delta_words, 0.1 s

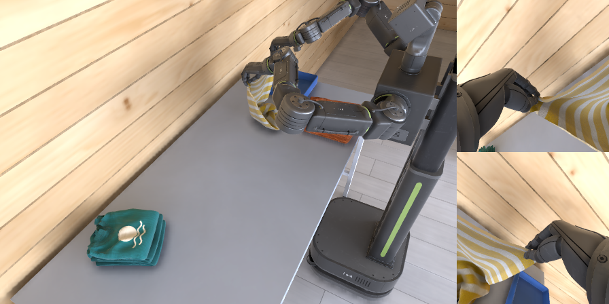R 164 691 1343, -29 94 18, -81 -34 48, 0, tips 13 31 106, 19 43 106, 3 41 106, -11 38 102, -23 40 92. L 50 692 1149, -29 94 18, 81 34 -47, 0, tips 11 -39 102, 18 -47 106, 3 -49 106, -11 -39 103, -23 -41 92. Base. Camera 981, -3 68 73, 100 5 0

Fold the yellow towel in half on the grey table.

R right 1 up 2 near 1 tipaway 0t504536480i496480490m502490494r500500500l500500500 L right 1 up 3 near 1 tipaway 0t505478487i498520490m501511495l500500500 B500500500
